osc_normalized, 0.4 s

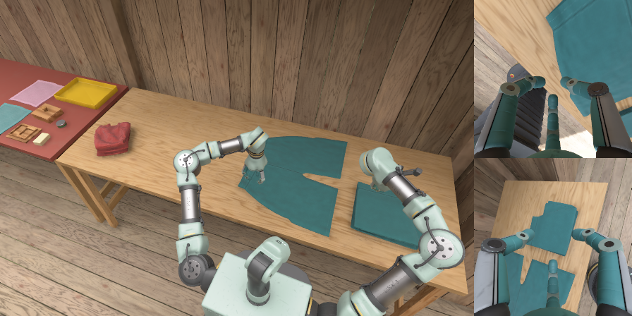R 546 -327 354, 39 -47 -79, -84 18 -51, 68, tips 0 -42 147, 37 21 147, -36 21 147. L 527 194 196, -1 0 -100, 99 -10 -1, 29, tips 0 22 146, 20 -11 146, -20 -11 146. Base. Camera -251 -80 1226, 61 28 -74, 39 -92 -3

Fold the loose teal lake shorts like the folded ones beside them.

[-0.090, 0.214, -0.266, 0.091, 0.121, 0.076, 0.21, 0.000, 0.029, -0.005, -0.030, -0.018, -0.005, 0.028, -0.013, -0.008, 0.074, 0.123, -0.127, 0.001, 0.003, 0.035, 0.57, 0.000, 0.000, 0.000, 0.000, 0.000, 0.000, -0.001, -0.007, -0.002, 0.000, 0.000, 0.000]
